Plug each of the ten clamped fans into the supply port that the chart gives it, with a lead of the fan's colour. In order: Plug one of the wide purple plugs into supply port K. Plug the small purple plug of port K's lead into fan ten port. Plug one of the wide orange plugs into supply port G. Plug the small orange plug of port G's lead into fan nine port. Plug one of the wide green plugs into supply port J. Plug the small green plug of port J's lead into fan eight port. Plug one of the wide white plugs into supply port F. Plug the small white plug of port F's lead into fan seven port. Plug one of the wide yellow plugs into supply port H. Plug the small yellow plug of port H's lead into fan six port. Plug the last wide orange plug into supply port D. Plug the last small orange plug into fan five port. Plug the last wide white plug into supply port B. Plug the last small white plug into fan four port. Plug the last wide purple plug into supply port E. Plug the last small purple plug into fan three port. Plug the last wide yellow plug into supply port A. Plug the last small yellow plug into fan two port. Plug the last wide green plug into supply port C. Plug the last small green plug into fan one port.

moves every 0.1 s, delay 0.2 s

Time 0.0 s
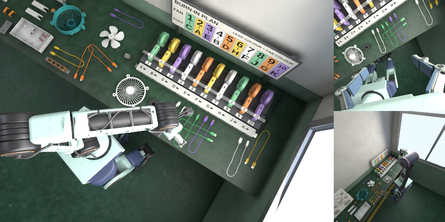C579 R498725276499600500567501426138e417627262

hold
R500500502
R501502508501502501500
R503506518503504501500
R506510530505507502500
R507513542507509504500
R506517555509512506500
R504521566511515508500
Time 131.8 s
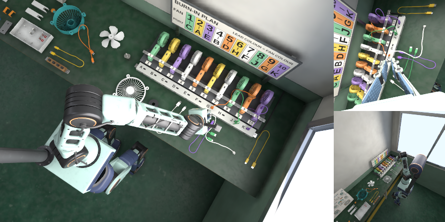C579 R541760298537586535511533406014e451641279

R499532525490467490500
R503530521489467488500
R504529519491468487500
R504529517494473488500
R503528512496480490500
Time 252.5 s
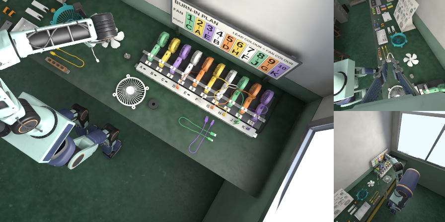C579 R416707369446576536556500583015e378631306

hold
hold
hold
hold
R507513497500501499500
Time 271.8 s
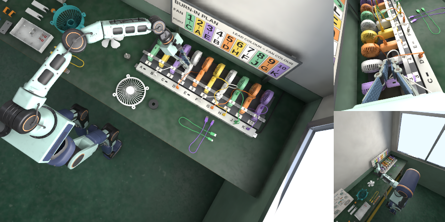C579 R525785369551580469447501415011e409707362

hold
R500498500499501500519
hold
hold
hold
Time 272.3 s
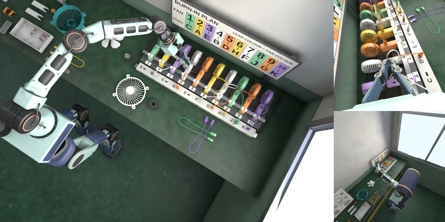C579 R525784369550580468446500416018e410707361

R500501500
hold
R498493501
R496479503
R493466502501501500500
R489460498501504502500
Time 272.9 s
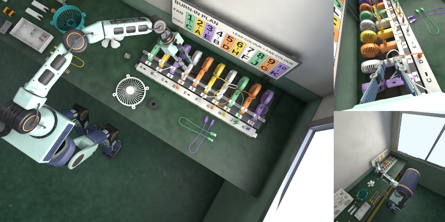C579 R524782370550580468446500416030e408704362

R486463485503511506500
R483472467506522510500
R482482453509529513500
R481489447512532514500
R482493448515533514500
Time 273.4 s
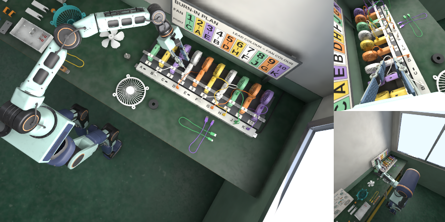C579 R517764361534587464429500430030e412692356

R485498453517532512500e526487466
R488502458520530510500e521484467
R490506463523529507500e516480467
R494510468526528504500e512477466
R498514476528524501500e510479468
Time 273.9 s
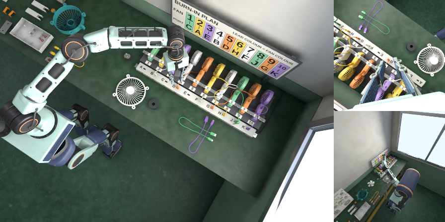C579 R509763336498599486402496480030e423682339

R501518482529523498500e508479467
R504520485529522495500e507481466
R505522488529520492500e508486466
R505523488530520490500e509490464
R505522488528520488500e511496464
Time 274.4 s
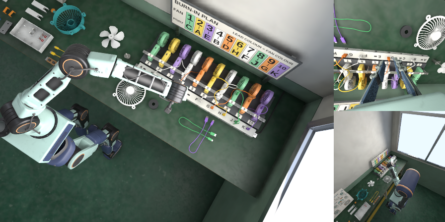C579 R509771325506592539403497523030e428672321

R505519488524518487500
R504515490518514489500
R503511493512510492500
R502507496506505495500
R500503499502502498500
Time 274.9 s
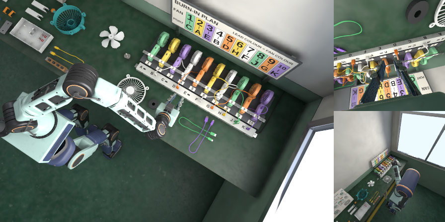C579 R511782319540563567414499552030e434673305

R500500500
R500500500500500500500
hold
hold
B500498500
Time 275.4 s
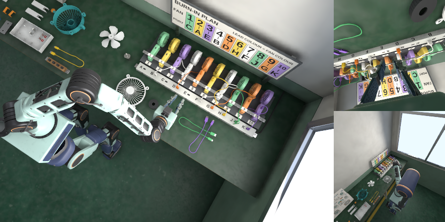C579 R512783319544559567416500554030e434674304

B500494500
B500489500
B500483500
B500478500
B500474500
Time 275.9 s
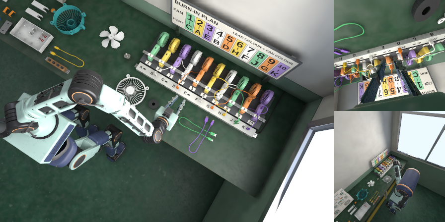C579 R514783317544559567416500554030e438674302

B500469500
B500466500
B499465500
B499464500
B500465500
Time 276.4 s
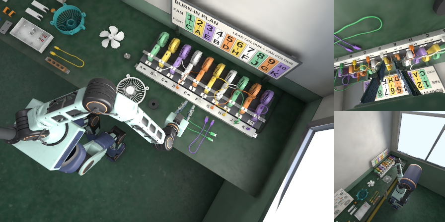C579 R528783309544559567416500554030e452674293

B500466500
B500468501
B500471501
B500475500
B500480500
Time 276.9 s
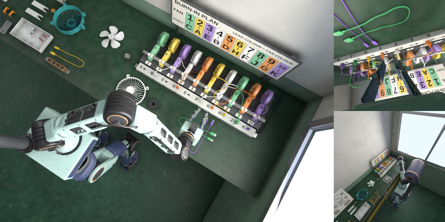C579 R543783299544559568416500554030e467674283

B500485500
B500492500
hold
hold
hold
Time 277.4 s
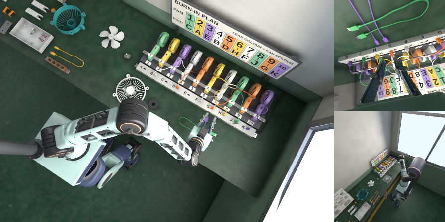C579 R550783295544559568416500554030e473674280

hold
R500502500
R500511499
R499519498
R499519498500501500500
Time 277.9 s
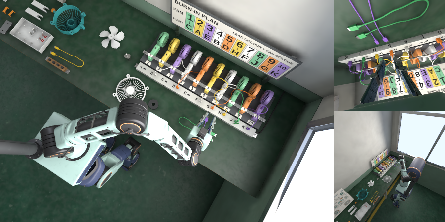C579 R550783295544559568416500554030e474675279

R499514499
R500508499
R500504499
hold
hold
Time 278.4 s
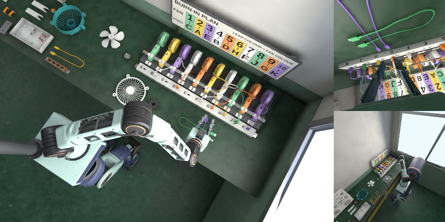C579 R550791294544559567416500555030e476679278

hold
hold
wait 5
R499506501498491502500
R498513502495483503500
R498521501495484503500
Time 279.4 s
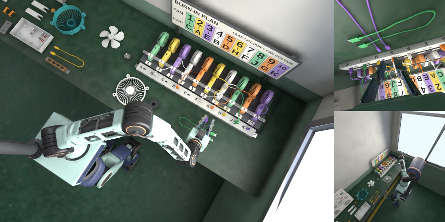C579 R549792294540561569414500551030e477681278

R498524501496489502500
R499521500
R500515500
R500510500e502508502
R501505500e501505503
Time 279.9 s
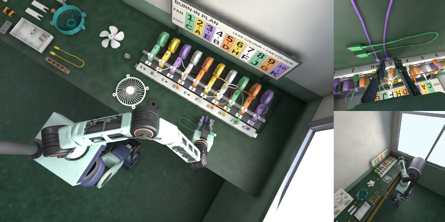C579 R549803294526566571406499535030e481691277

hold
hold
hold
hold
hold
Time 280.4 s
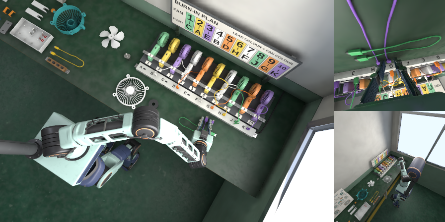C579 R549804294526566571406500535030e481693278

hold
hold
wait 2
R500500500500500500470
hold
hold
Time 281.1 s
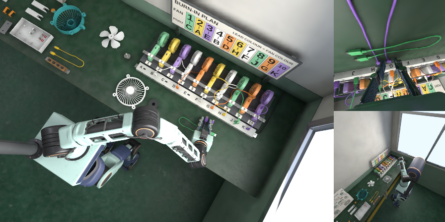C579 R549804294526566571406500535029e481693278

hold
hold
hold
R500492500
R500478500500499500500
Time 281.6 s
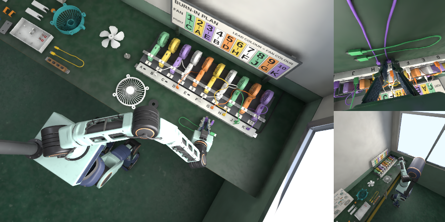C579 R549804294526566571406500535015e481693278

R499462500498495500500
R499453500495489501500
R499450501491480502500e491482509
R498451500487472501500e495492510
R498455500484467500500
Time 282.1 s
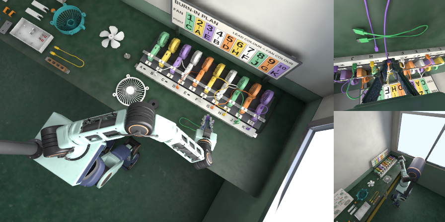C579 R549784294515571569402501519014e477682280

R498456499484465498500
R498457499484465496500
R499456499485465494500
R499456500486465492500
R499457499487466491500
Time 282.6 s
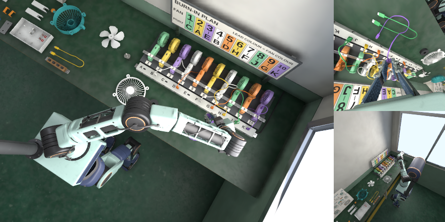C579 R548760294483589543410504457015e476681283

R499456499488466489500
R500455500490466487500
R500455500492466486500
R500456499494466485500e476471517
R500457499496467485500
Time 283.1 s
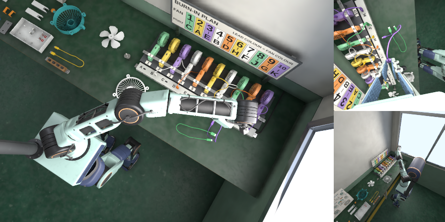C579 R548736293487598513455506411015e469672289

R501455500497467484500
R501454500499466483500
R500456500502466484500
R500456501504467485500
R501455501506467485500
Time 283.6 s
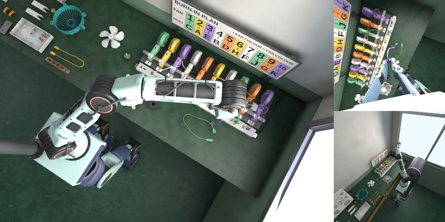C579 R548712293511599510519507402015e453654292

R500458501508469487500
R500460500509470489500
R500468500508475491500
R500478501506483494500
R500487501504490497500
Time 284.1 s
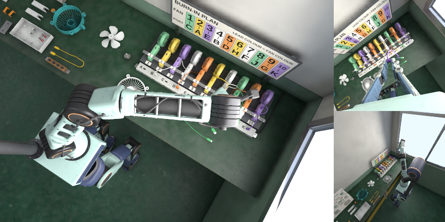C579 R548690294522592533569509428015e448646280

hold
hold
R500500501
hold
hold
